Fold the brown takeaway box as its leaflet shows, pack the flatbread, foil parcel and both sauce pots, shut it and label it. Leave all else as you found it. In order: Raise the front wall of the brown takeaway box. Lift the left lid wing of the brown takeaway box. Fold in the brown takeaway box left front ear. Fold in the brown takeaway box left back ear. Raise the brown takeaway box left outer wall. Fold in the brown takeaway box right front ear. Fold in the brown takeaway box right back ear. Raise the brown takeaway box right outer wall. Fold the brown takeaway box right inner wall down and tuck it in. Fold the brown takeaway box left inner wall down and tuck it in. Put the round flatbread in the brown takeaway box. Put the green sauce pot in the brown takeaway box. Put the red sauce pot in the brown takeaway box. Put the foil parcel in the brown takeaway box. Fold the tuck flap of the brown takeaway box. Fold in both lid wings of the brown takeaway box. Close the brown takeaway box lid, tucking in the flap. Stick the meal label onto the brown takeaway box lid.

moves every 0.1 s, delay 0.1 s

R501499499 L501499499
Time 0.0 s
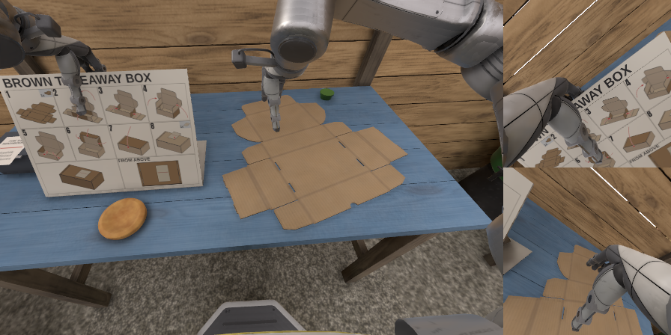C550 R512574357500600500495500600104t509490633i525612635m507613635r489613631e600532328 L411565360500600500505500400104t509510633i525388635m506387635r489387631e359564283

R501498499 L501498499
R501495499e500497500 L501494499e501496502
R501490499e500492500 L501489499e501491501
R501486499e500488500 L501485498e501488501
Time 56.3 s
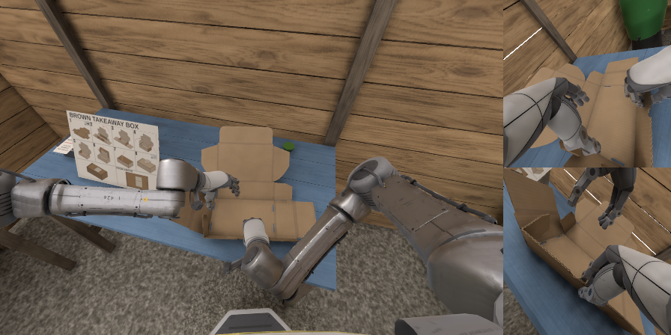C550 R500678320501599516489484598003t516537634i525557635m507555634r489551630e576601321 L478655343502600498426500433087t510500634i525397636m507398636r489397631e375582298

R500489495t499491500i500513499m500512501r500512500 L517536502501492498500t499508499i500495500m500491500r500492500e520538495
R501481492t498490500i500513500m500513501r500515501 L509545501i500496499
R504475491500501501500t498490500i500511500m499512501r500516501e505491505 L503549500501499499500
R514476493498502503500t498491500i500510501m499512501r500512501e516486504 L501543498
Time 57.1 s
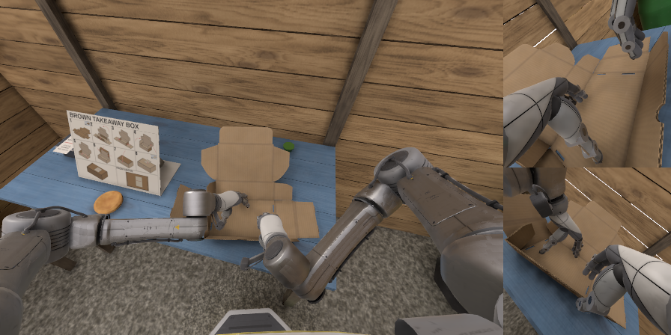C550 R513665317494599511494488599051t513516634i525584635m507583635r488583631e589594322 L485685345506600498433503426104t509510633i525387634m507387636r489387632e388608292

R555499503495504508500e565468477 L501507499
R554500503495504508500e567470465 L500506499
R552501503495504507500e565473456 L499506499
R545509504496503506500e548478462 L500506499
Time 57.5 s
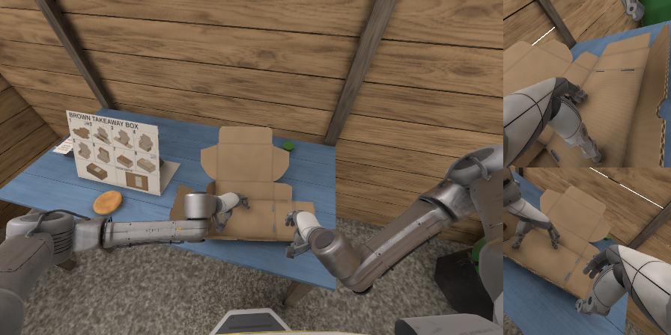C550 R536665318482598504501496600053t513516634i525585635m506585635r488586631e618581311 L484688345506600499433503426104t509510633i525387634m507387636r489387632e389610291

R533518505497502505500e527486476 L500506499
R515529508498502503500e507504491 L499508499
R499536510499501502500e491519502 L499509499
R484532511 L498510498
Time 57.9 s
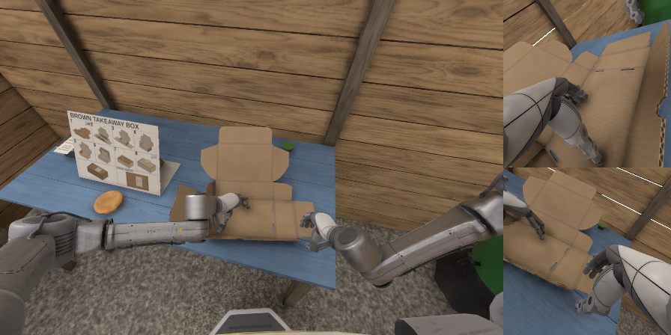C550 R547675322476597501504500600053t513516634i525585635m506585635r488586631e631577301 L484688346506600500433504426104t509512632i525387634m506388635r489387632e389611291

R475522514500500501500 L498510498t500497501
R473511521
R476502529501500501500e479504519 Lt501496502
R479499535501500502500e481498519 Lm500498501
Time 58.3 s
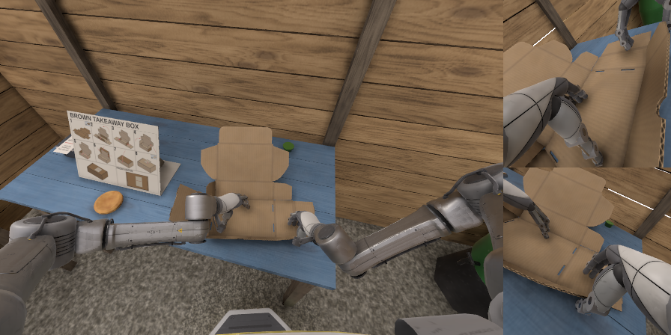C550 R537683329474597500504501600054t513515634i525585635m506585635r488586631e622586305 L485688346506600500433504426104t508513632i525387634m506389635r489387632e389611291

R478499537500500503500e481498518 Lt501495502m500497501
R471499530500500504500e479503516
R463498520501500505500t500503500e475510514 Lt501494502
R459499505501501505500e474515511
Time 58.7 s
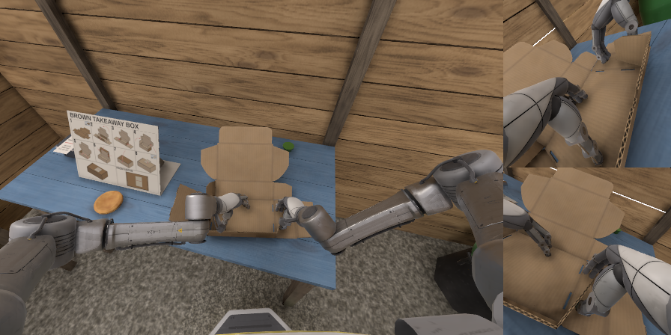C550 R525683343469595500504501600055t513514634i525585635m506586635r488586631e614586313 L485688346506600500433504426104t508512632i525387634m506389635r489387632e389611291

R460499494501501504500e476518507 Lt501494502m500496501
R467500486500500503500t500502500e481518502 Lt501493502
R477500485500500503500e487514500
Lm500496501
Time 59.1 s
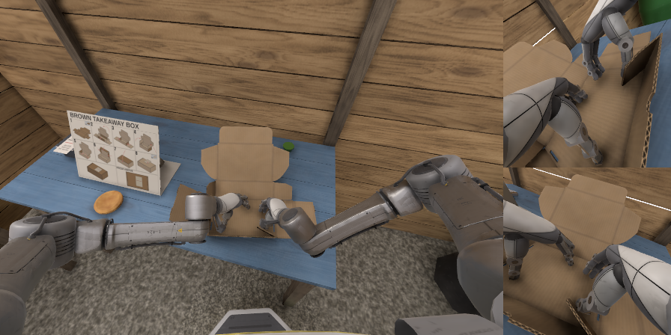C550 R510683340464593501504500600052t513518634i525585635m506586635r488586631e604593316 L485688346506600500433504426104t509511633i525387634m507388635r489387632e390611291

R502500500500500500500 Lt501493502
R516500509500500498500t500499500
R528500515500500497500t500498500e515485499
R539499517500500496500e521479497 Lt501493502
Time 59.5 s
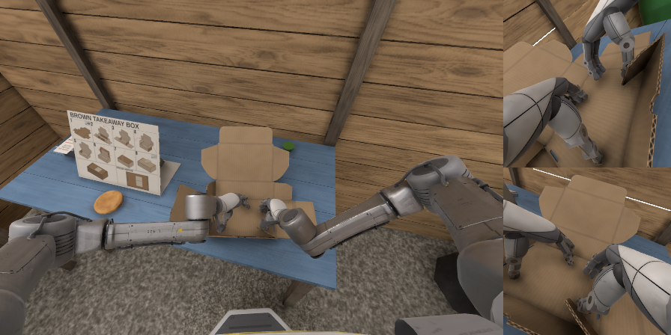C550 R513683342465594501504500600051t513518634i525585635m506586635r488586631e604593316 L485688346506600500433504426104t509511633i525387634m507387635r489387632e390611291

R547499516500500495500e525477494 Lt501492502
R550499514500500494500e526478492 Lm500496501
R550499515499500494500e524478492
R547498520499500496500e521478492
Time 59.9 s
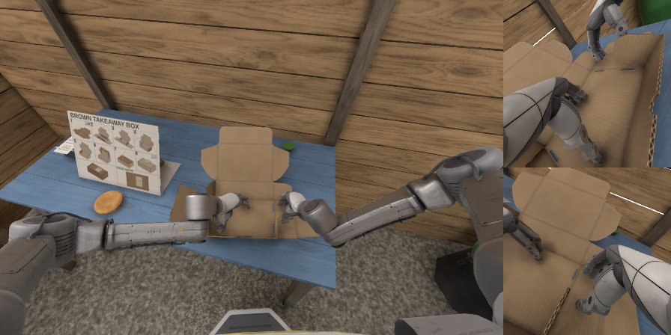C550 R533683348472596501504500600053t513516634i525585635m506586635r488586631e614584314 L485688346506600500433504426104t509511633i525387634m507388635r489387632e389611291

R543498526500500497500e517480493 Lt501491503
R532500532e508487498
R519504536e498495504
R502506534e488503510
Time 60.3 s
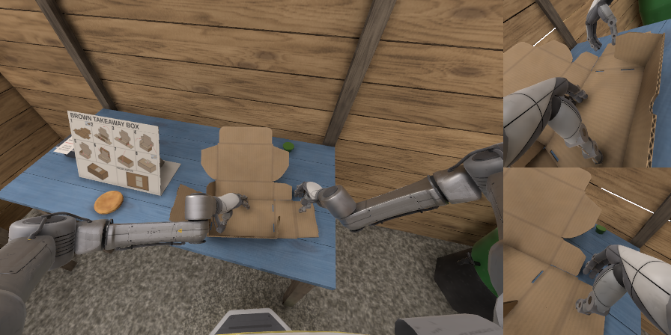C550 R549683361476597501504500600053t513516634i525586635m506586635r488586631e621576311 L484688346506600500433504426104t509511633i525387634m507388636r489387632e389611291

R486506527e482507513
R476501514500500501500e481507513
R474494500e487500510
R479487488501500501500e495494506 Lt501490502m500495500
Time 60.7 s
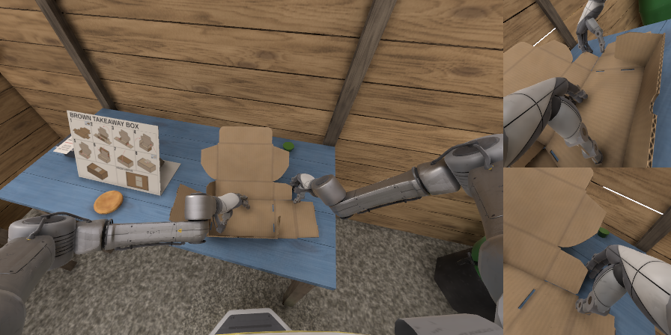C550 R545685370475597500504501600053t513516634i525586635m506586635r488586631e616578315 L485688346506600500433504426104t509511633i525387634m507388636r489387632e389611291

R484482481501500501500
R484481478500500502500 Lt501490503
R480483477500500503500i500499500
R475489479500500503500
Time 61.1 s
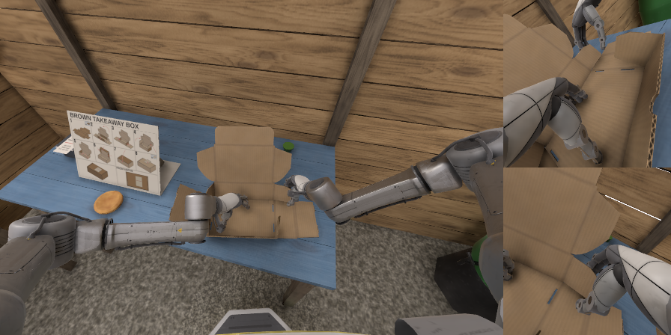C550 R536677362472596501504500600054t513516634i525587635m506586635r488586631e615575317 L484688346506600500433504426104t509511633i525387634m507387635r489387632e389611291

R471496482500500503500e488508506
R467505487500499504500e483515507
R467512493500499504500i501498501e481521505
R470516499500499504500e480523504
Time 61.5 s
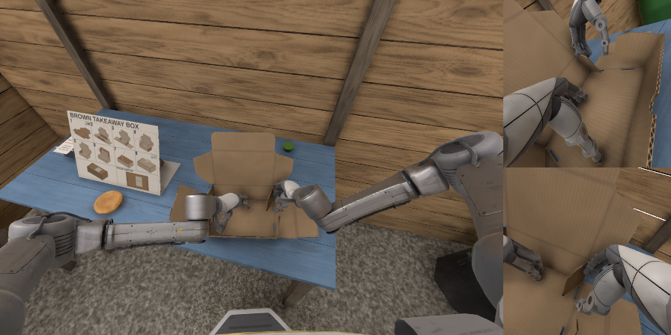C550 R523676355467595502504500600053t513516634i524585635m506586635r488586631e611578319 L484688346506600500433504426104t509510633i525387634m507387635r489387632e389611291

R476516504500500503500e482519503
R485513503500500502500
R493506502i500501500
R500496495
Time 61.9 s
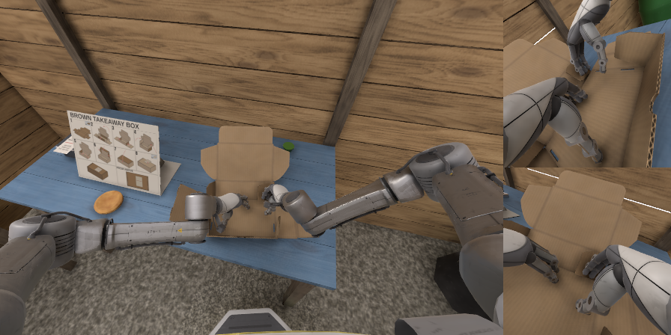C550 R514682356464593502504500600052t513516634i525584636m506586635r488586631e604587319 L485688346506600500433504426104t509510633i525387634m507387635r489387632e389611291

R504486486i500502499
R506474480e512483500 L499507499m499496500
R507465479499500499500e513476502 L499504499
R507462483i500501500e513474502 L500495499
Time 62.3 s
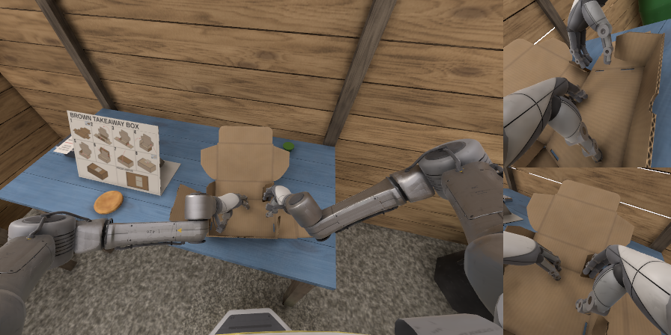C550 R516674349464593502504500600053t513516634i525585635m506586635r488586631e607584319 L484688346506600500433503426104t509509633i525387634m507386635r489387632e389611291

R507466487500500499500e512476501 L500487499
R505476492 L501483499t500497500m500502500
R503486496 L500485498t499506498m501503500
R502494498 L499492498t499508498m501503500
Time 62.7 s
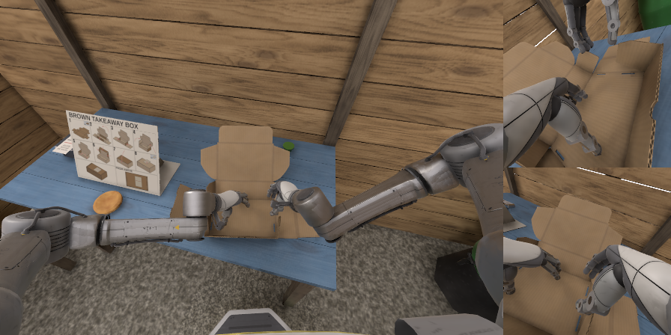C550 R518662344465594502504500600053t513516634i525586635m506586635r488586631e612574318 L484683345506600499433503426100t510502635i525387634m506384635r489387632e387608292

L500497499t499507498m500502500
hold
hold
Lt500501500
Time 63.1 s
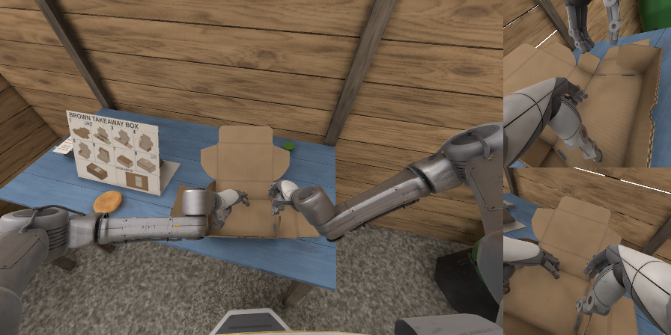C550 R519661344465594502504500600053t513516634i525586635m506586635r488586631e613573318 L484682345506600499433503426104t509509633i525387634m506387635r489387632e387607292

hold
R499499498 L499499498
hold
hold
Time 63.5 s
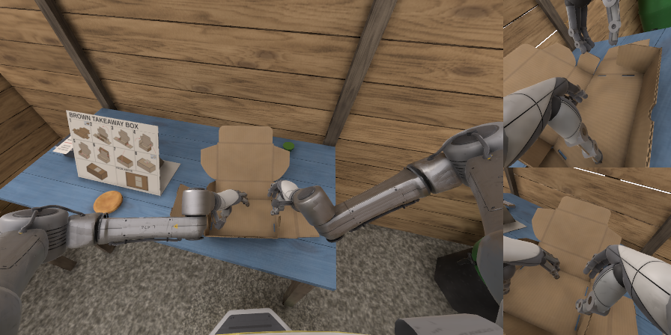C550 R519661344465594502504500600053t513516634i525586635m506586635r488586631e613573318 L484682345506600499433503426104t509510633i525387634m506387635r489387632e387607292

hold
R510497494507497498500 L499485495501496500500t500497501i500507501m500504500r500503500
R519495489513495497500 L499470490502491500500t501493501i500510501m500507500r500507500
R523495485516494498500e520506482 L498469484503488500500t502490501i500512501m500510500r500509500
R523496485517493498500e519505482 L497476481503486500500t502490500i500511500m500511500r500510500
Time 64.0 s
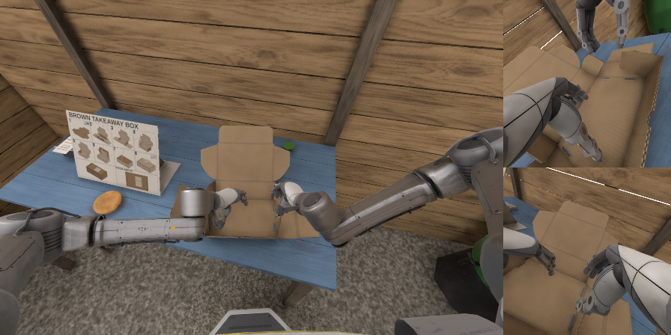C550 R523660342467594509500490600053t513516634i525586635m506586635r489586631e617574314 L484675342506600500438504422099t509507634i525394635m506391635r489390632e385607289

R521497486517494498500 L496480480503484500500t502491500i500511500m500511500r500511500
R519499485516494498500 L496483479504483500500t501491500i500511500m500511500r500511500e504517483
R514503482516494497500 L497488477504482501500t502490500i500510500m500511500r500511500
R510506479516494497500 L498493474504482501500t502490500i500511500m500511500r500511500
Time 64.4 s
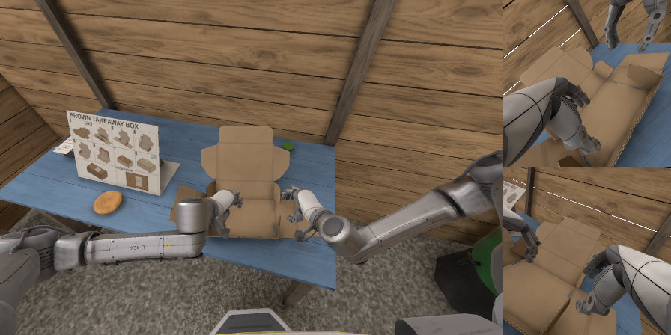C550 R531658338469591527492469595053t513516634i525586635m506586635r489586631e624578307 L482667336506600506455508411075t511496634i525407636m506403635r489402631e384613282

R506509476516493498500e501521488 L500499473504483500500t502491500i500506500m500511500r500511500
R503511474517493498500e497523490 L501504473504485500500t502491500i500505500m500505500r500505500
R502513474516494498500e495525490 L501510478503488501500t501492500i500504500m500505500r500505500
R501514475515494498500 L501517484502491501500t500497500m500504500r500504500
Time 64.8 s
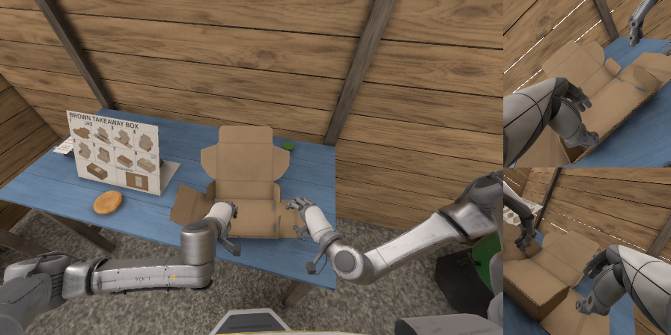C550 R535661329468582548480445581053t513516634i525586635m506586635r488586631e625587301 L482665325503599514481514403049t513483634i525418636m506417635r489417632e389625271

R500517479513495498500e496526486 L501522491501495500500t500501500i500501500m501500500
R501519485510496498500e499524483 L500524496500498500500t500494499i499504499m500502500
R500517491505498499500e498518487 L500520498t500499500i499500500m500501500
R500513495502499500500 L499513499t500496500i500502500
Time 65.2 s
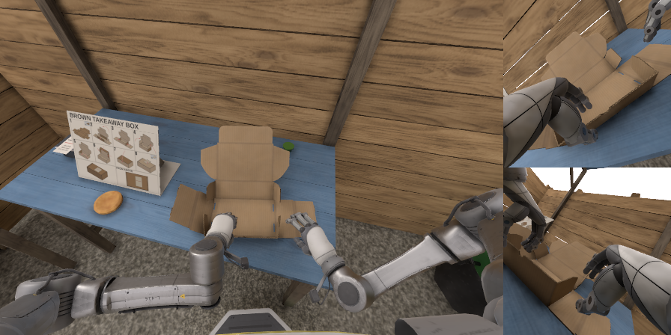C550 R536668321466572561473431567053t513516634i525586635m506586635r489586631e624598295 L482674321501599516490516402043t514479634i525422635m507419635r489420632e393630265

R500507498 L499506499t500501500i500498500
R499502499 L499501499
hold
hold
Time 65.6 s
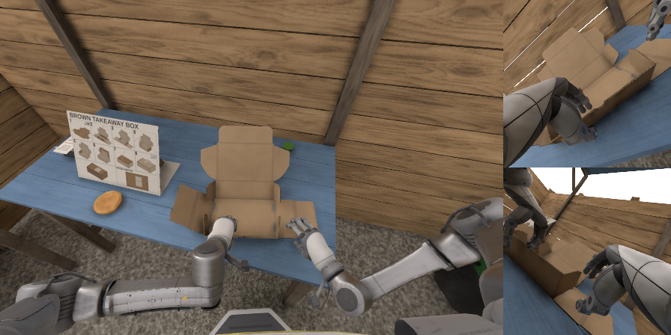C550 R536672320466571562472429565053t513516634i525586635m506586635r488586631e623601293 L482677321501599516490516402040t514477634i524421635m506421635r489421632e394631264

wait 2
Lt500497500i500502500m500503500r500504500
Lt501496500i500504500m500505500r500506500
Lt501496500m500505500
Lt501496500i500504500m500505500r500506500
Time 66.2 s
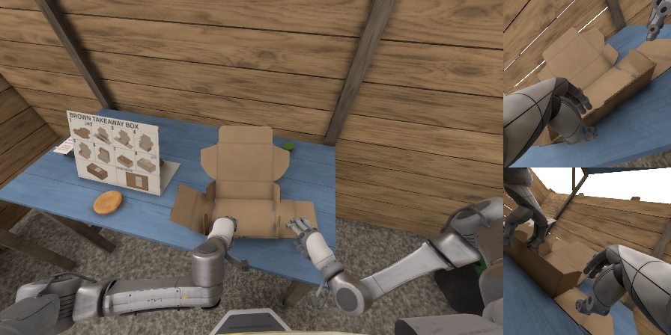C550 R536672320466571562472429565053t513516634i525586635m506586635r488586631e623601293 L482677321501599516490516402034t514475634i524424635m506425635r489425632e394631264

Li500504500m500505500r500506500
Lt500497500i500504500m500505500r500506500
Lt500497500i500504500m500505500r500506500
Lt500497500i500504500m500505500r500506500
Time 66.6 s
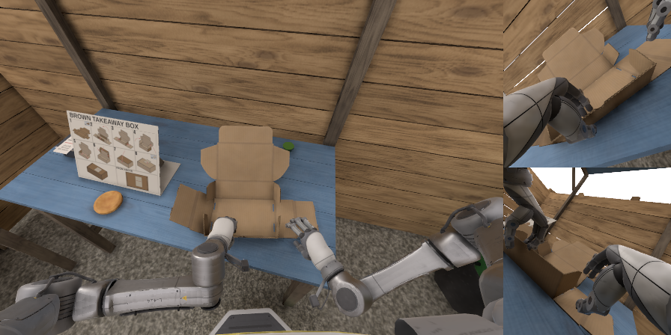C550 R536672320466571562472429565053t513516634i525586635m506586635r488586631e623601293 L482677321501599516490516402025t515471634i524429635m506431635r489432632e394631264

Lt501496500i500504500m500505500r500506500
Li500504500m500505500r500506500
Lt501496500i500504500m500505500r500506500
Lt501496500i500504500m500505500r500506500
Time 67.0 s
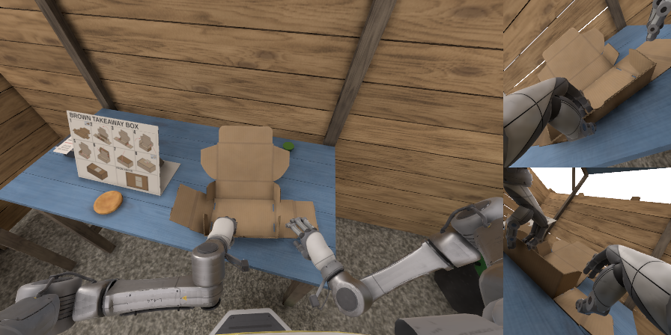C550 R536672320466571562472429565053t513516634i525586635m506586635r488586631e623601293 L482677321501599516490516402016t516467634i524433635m506437635r489440632e394631264

Li500504500m500505500
Lt501496500i500504500m500505500
Lt501496500i500504500m500505500
Li500505500
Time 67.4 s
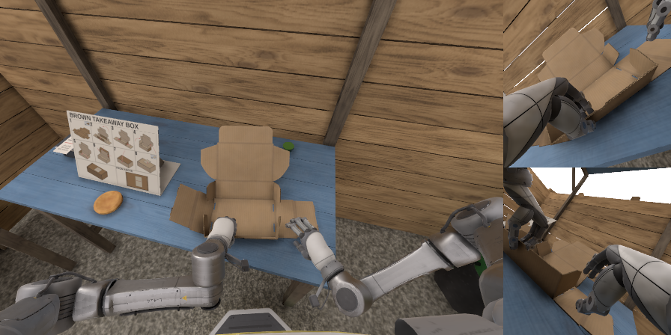C550 R536672320466571562472429565053t513516634i525586635m506586635r488586631e623601293 L482677321501599516490516402006t516463634i524438635m506443636r489444632e394631264

Lt501496500i500505500m500500499
Lt500501500i500505500
Lt501485495i499507497m500506497r500503500
Lt504469486i497515492m499511495r500504500
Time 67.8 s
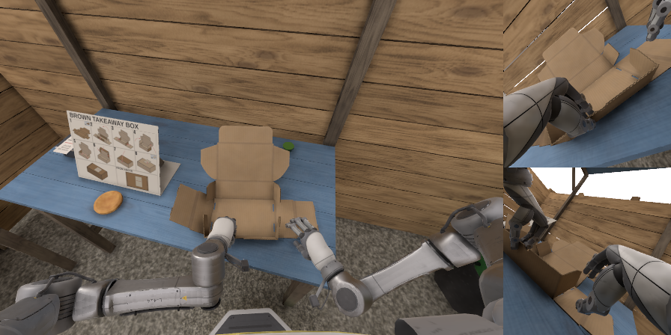C550 R536672320466571562472429565053t513516634i525586635m506586635r488586631e623601293 L482677321501599516490516402003t517462634i525443636m506443635r489445632e394631264

Lt506458476i496521487m499514493
Lt505460477i496521488r500508496
Lt505461478m500514493r500509495
Lt505462479
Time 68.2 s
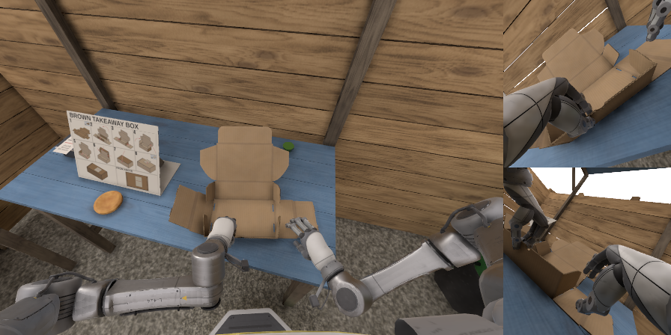C550 R536672320466571562472429565053t513516634i525586635m506586635r488586631e623601293 L482677321501599516490516402000t517458633i524444634m505445635r488447632e393631264

Lt505462478r501507496
Lt505461478r501507497
Lt504461478i497520489
Lt504462478
Lt504462478
R500502499 L499496501497499500500t504462478
R500507500 L499488505491498500500t504462479r500508496e503495517
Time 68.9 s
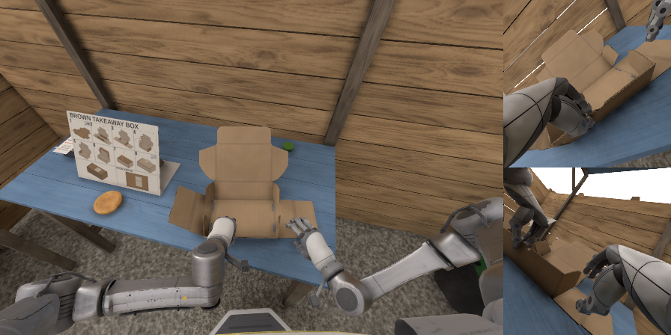C550 R536672320466571562472429565053t513516634i525586635m506586635r488586631e623601293 L482677321501599516490516402000t517458633i523444634m505445635r489447632e393631264

R499510501500499500500 L500481508488498501500t504462479m500514492
R499511501 L500479509487499502500t504462479i497521489
R500511500 L500480509487499501500t503463479r501505497
R500509500 L500483508489499501500t503463479
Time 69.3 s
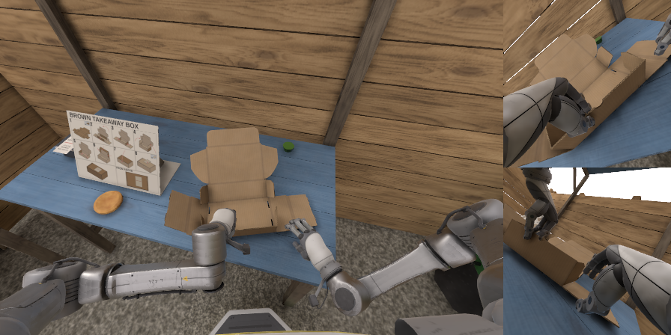C550 R536676320465571562472429565053t513516634i525586635m506586635r488586631e622603293 L482670323500600500491500400000t517457633i523443634m505446635r488449631e395628272

R500507500500499500500 L501486506492500501500t503463479
R500505499 L500490504494500501500t503463479
L500494503t503463479r500504498
R499500499 L500497501499500500500t503463479
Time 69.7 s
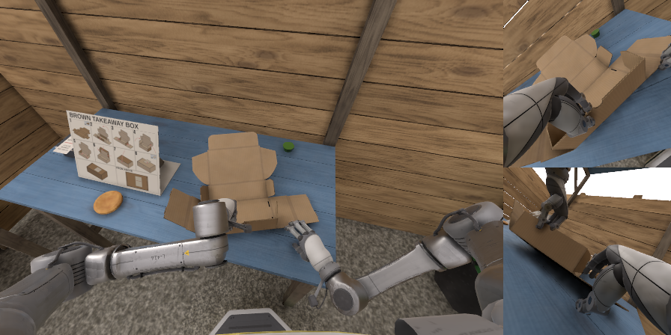C550 R536680321464571561471429565053t513516634i525586635m506586635r488586631e621604292 L482665326499599487492487401000t517457633i525443635m505446635r489449631e397625279

Lt503463479
Lt503463479
Lt503463479
Lt503463479
L499500499t502463480
L498500499t502463480
Lt502463480m500514492
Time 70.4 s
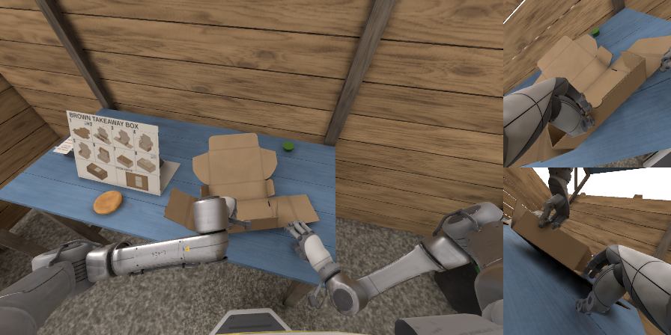C550 R536680321465571561471429565053t513516634i525586635m506586635r488586631e621604292 L482664326499599486492486401000t517457633i525443635m505446635r489449631e398625280

Lt502463480
Lt502463480
Lt502463480
R500499502 Lt502463480
R499499514500497500500e496491512 Lt502463480
R498499527500494500500e494485520 L500500499t502463480
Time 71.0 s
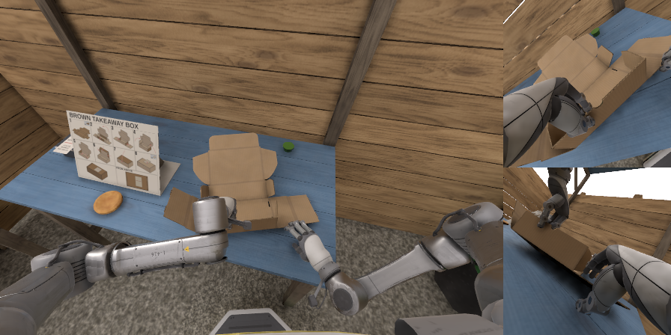C550 R536680321465571561471429565053t513516634i525586635m506586635r488586631e621604293 L482664326499599486492486401000t517457633i525443635m505446635r489449631e397625279

R498499533500493499500e495483521 L500503498502500500500t502463480
R498499531500494499500e495485518 L500507495505500501500t502463480
R498497523500495500500e495487515 L500513490510500502500t502463480
R499496515500496500500 L500518486513500502500t502463480m500514491
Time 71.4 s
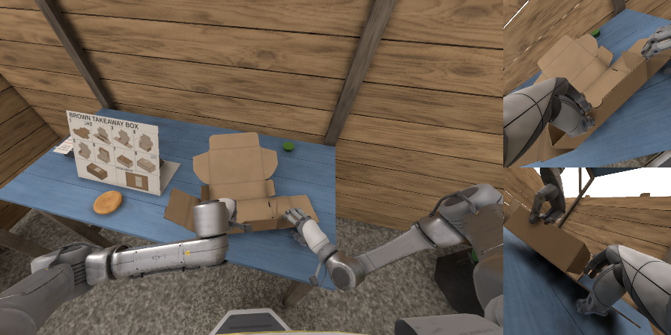C550 R535680334459571558465430562053t513516634i525586635m506586635r489586631e619598300 L482666325498599490492489401000t517457633i525443635m505446635r489449631e397626278

R500496507500497500500 L500521485514500501500t502463480e497509480
R499495502500498500500 L500522486513500501500t501463480
R498494500498498498500 L500519490510501501500t501463480
R496492500497498496500e507490500 L501514494506501501500t501463480
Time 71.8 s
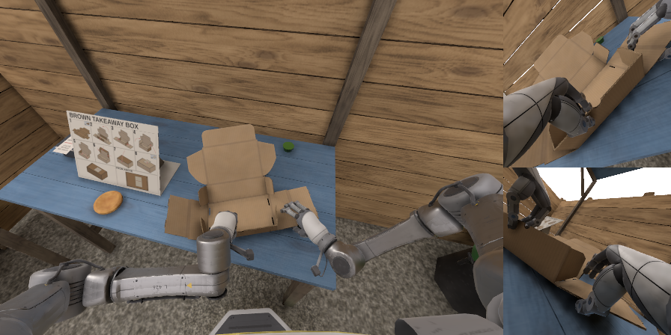C550 R535679338456571556462429560055t513515634i525586635m506586635r488586631e618594304 L482674321496599510493509401000t517457633i525443635m505446635r489450630e397630269

R492490501495498493500t500503500e510489498 L499512496t501463480r499502499
R489489501492498490500 L497509498t501463480
R486488501492497487500t501504500 Lt501463479r500501500
R484490501494496485500t500503500r500499500 Lt501463479m500514492
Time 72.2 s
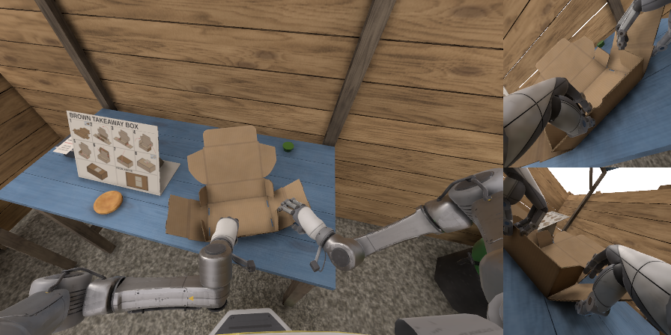C550 R532676339462579549454439564056t512513634i525586635m506586635r488586631e620589305 L483677320496599516492516402000t517458633i525443635m505447634r489451630e397632267

R483491500496495484500t500507500i500497500m500498500r500496500 Lt501463479
R483492499498493484500t501511499i500494500m500497499r500495500e487484519 Lt501462479
R484494499499491484500t501513499e483483522 Lt501462479
R484496499500491484500t501510499i500495500m500497500 Lt501462480
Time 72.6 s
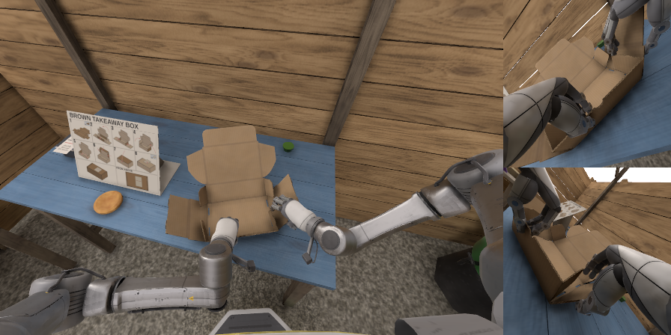C550 R527673339477588541439454564053t513515634i525585635m506585635r489584631e617582311 L483677320496599516492516402000t517458633i525443635m506447634r489451630e397632267

R483497498500491485500t500506500m500497501r500496500e482489518 Lt501462480
R482498498499490485500t500503500r500495500e482492515 Lt501462480
R482499499498490485500t500502500m500498500r500495500e478489518 Lt501462479
R482499499498489486500t500501500i500501500e476489518 Lt501462479
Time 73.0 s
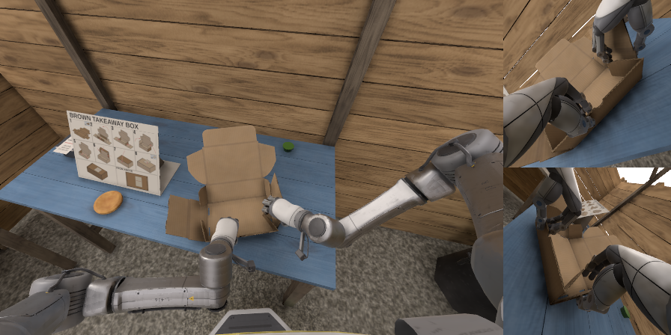C550 R520672338494592538419473553042t514521634i525578635m506580635r489578631e610577319 L483677320496599516492516402000t517458633i525443635m506447634r489451630e397632267

R481501499497489487500e476489517 Lt501462480
R482502499496489488500t500501500i500502500e473486518 Lt501462480
R485502499496490490500e474487516 Lt501462480
R489501499497493493500t500501499i500502500m500502500r500507500e482490511 Lt501462480
